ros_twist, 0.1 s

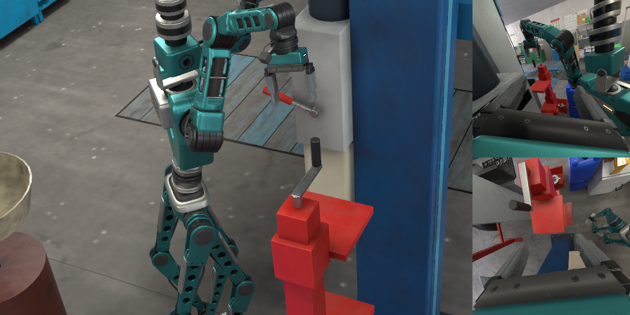R 252 -461 1407, 0 -27 -96, -75 64 -18, 94. L 329 86 1429, -38 -92 -7, -84 38 -39, 94. Camera -272 -2084 2467, 17 79 -58, 95 -29 -11

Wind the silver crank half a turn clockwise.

right_twist: {linear: {x: -0.012, y: -0.086, z: -0.016}, angular: {x: -0.33, y: 0.15, z: 1.00}}
right_gripper: {position: 0.094}
left_twist: {linear: {x: 0.000, y: 0.000, z: 0.000}, angular: {x: 0.00, y: 0.00, z: 0.00}}
left_gripper: {position: 0.094}
